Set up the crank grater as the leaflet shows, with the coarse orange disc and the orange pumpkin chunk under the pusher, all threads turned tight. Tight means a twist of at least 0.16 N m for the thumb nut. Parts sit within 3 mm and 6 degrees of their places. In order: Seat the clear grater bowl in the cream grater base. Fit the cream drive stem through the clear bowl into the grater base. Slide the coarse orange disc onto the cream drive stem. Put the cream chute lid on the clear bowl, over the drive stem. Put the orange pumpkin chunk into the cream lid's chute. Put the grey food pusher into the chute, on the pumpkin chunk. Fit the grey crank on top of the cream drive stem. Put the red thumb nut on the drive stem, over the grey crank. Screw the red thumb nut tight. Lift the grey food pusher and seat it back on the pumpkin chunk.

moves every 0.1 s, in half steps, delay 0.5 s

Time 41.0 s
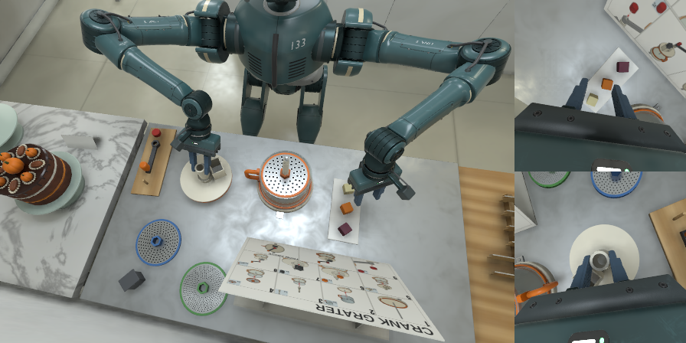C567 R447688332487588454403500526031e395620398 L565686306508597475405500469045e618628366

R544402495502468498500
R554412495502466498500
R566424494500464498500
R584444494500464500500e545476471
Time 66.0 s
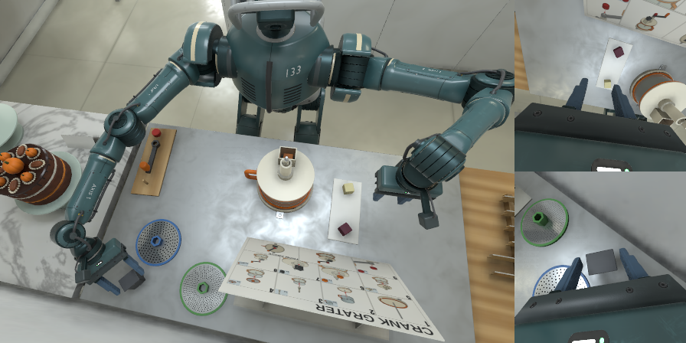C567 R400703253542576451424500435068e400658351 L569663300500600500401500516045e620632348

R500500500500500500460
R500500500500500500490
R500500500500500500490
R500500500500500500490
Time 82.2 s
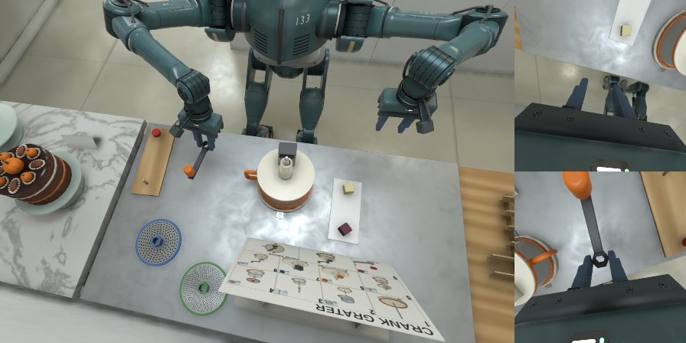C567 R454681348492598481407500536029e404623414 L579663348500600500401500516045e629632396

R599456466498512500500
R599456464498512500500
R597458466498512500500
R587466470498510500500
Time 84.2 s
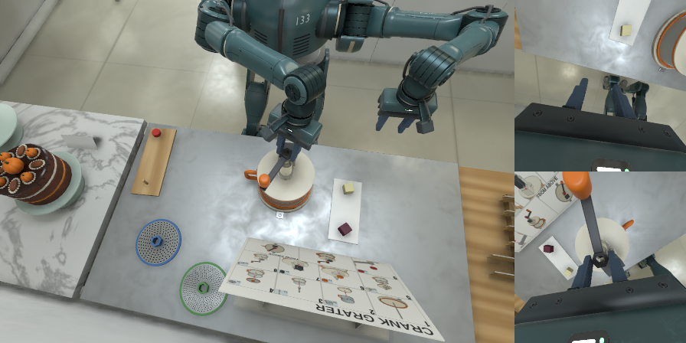C567 R510659328488598483417500556029e468619393 L579663348500600500401500516045e629632396

R500520500
R500522500
R500522500
R500518500
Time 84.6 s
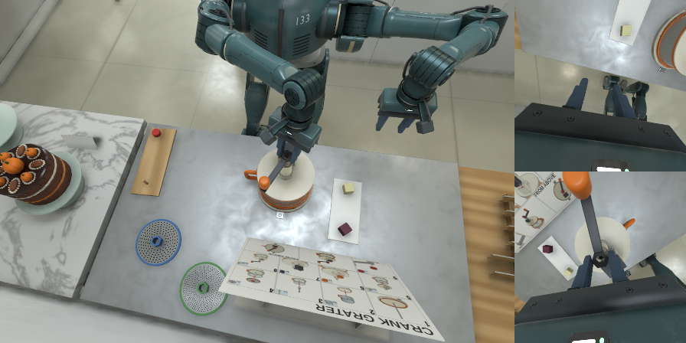C567 R510661328489598484418500557029e468620392 L579663348500600500401500516045e629632396

R500508500500504500500
R502502500498508500500
R502500500498510500500
R502498500500510500500
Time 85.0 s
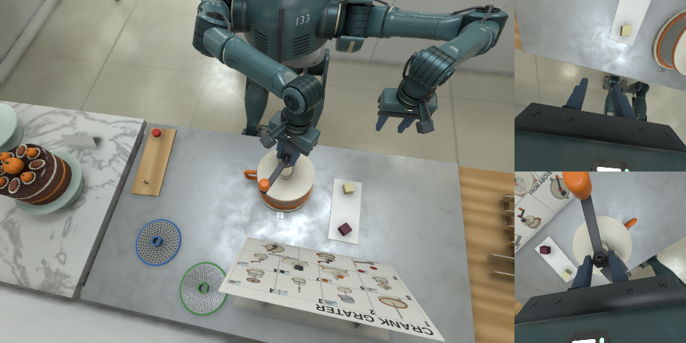C567 R510666328489598484418500557029e466621391 L579663348500600500401500516045e629632396

R502498500500510500500
R502498500500510500500
hold
R500500500
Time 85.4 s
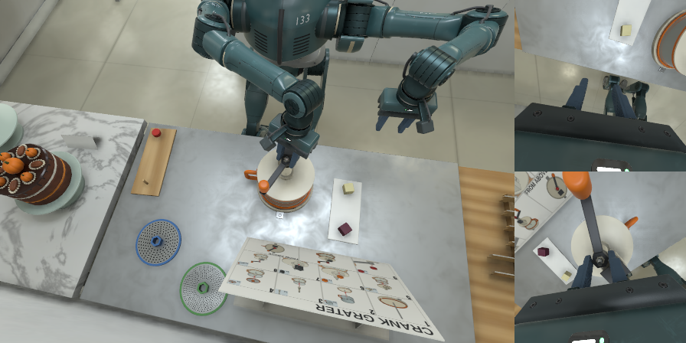C567 R510668328489598484419500559029e465622391 L579663348500600500401500516045e629632396

hold
hold
R500500500500500500517
hold
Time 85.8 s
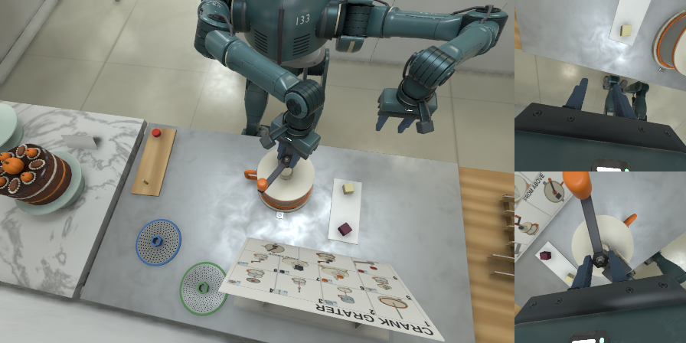C567 R511668328487598485424500565029e467622391 L579663348500600500401500516045e629632396

hold
hold
hold
hold
R502476504
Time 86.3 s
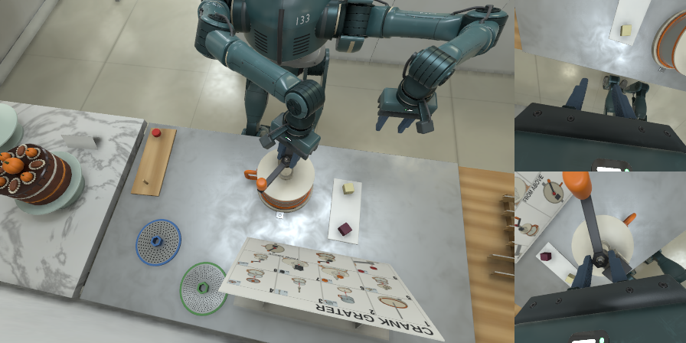C567 R511668328487598485424500565033e467622391 L579663348500600500401500516045e629632396

R500456510
R480452520502490500500
R453470531504480500500
R425498535506470500500
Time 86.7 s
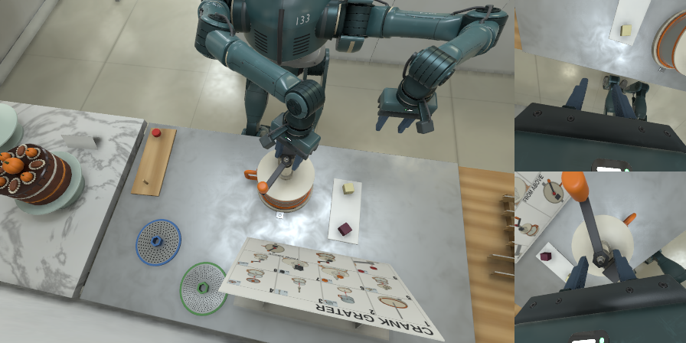C567 R511668328487598485424500565046e467622391 L579663348500600500401500516045e629632396

R411524540508466502500e382482516
R405538542508464502500
R405540542508464502500
R405540542510464502500
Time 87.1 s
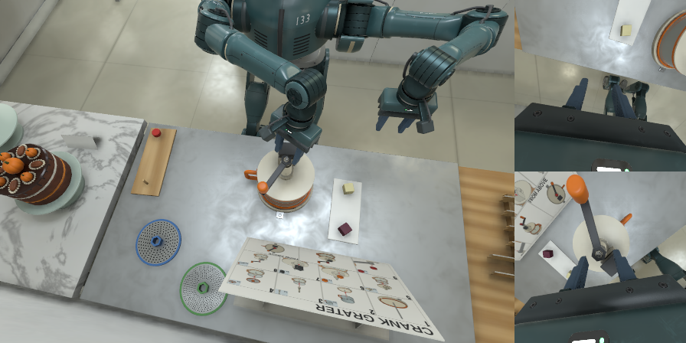C567 R510661330488598485423500563046e466619393 L579663348500600500401500516045e629632396

R405540542510462502500
R403540544508462502500
R403540544508464502500
R405538542508464502500
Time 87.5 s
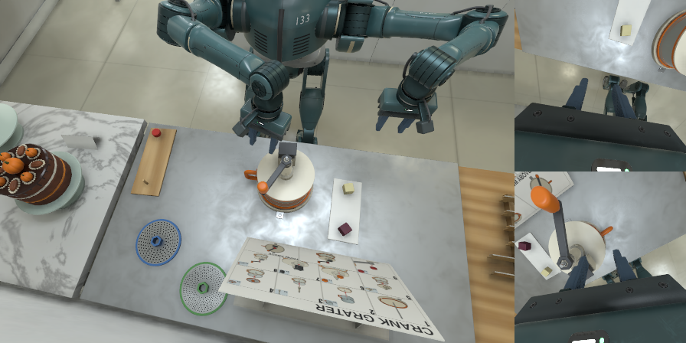C567 R492664338490599486410497544046e443615396 L579663348500600500401500516045e629632396

R405538542508464500500
R405538542508464500500
R403540542508464500500e429532563
R405540542506464500500
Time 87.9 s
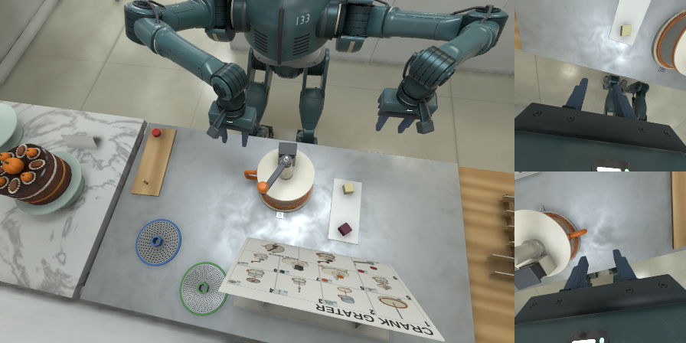C567 R472672347493599489402495518046e420619402 L579663348500600500401500516045e630632396

R405538542506464500500
R403538542506462500500
R403538542506462498500
R405538542506462498500
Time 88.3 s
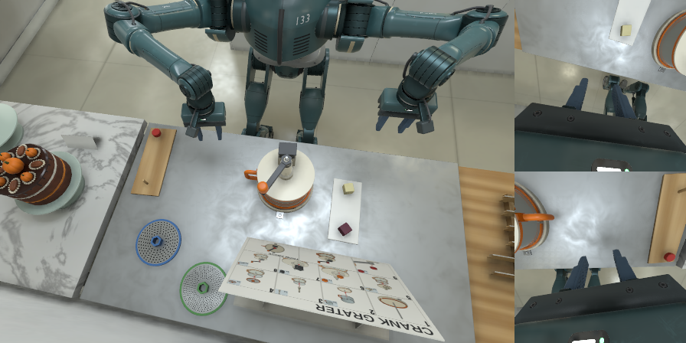C567 R452680356495600492401494492046e403626413 L579663348500600500401500516045e630632396

R405538542506464500500
R405538542506464500500
R407538542506464498500
R417534536504468498500
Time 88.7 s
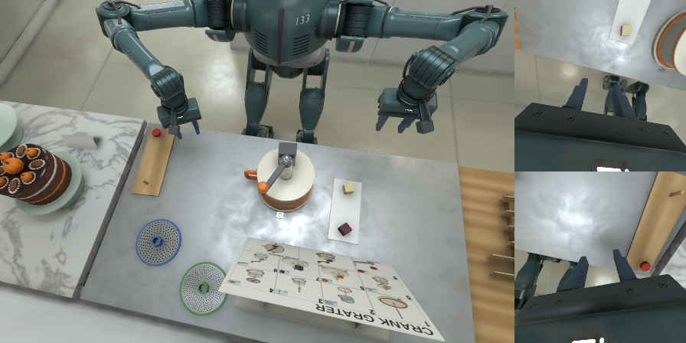C567 R432688364497600494406495466046e390634427 L579663348500600500401500516045e629632396

R433528529504472500500
R454518521502480500500
R470510513502488500500
R486504504
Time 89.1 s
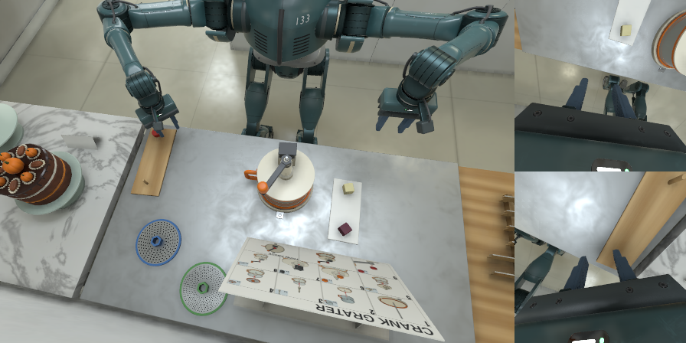C567 R413696373499600497418498443046e382643442 L579663348500600500401500516045e629632396

hold
R500502500
Re500494502
R500500500
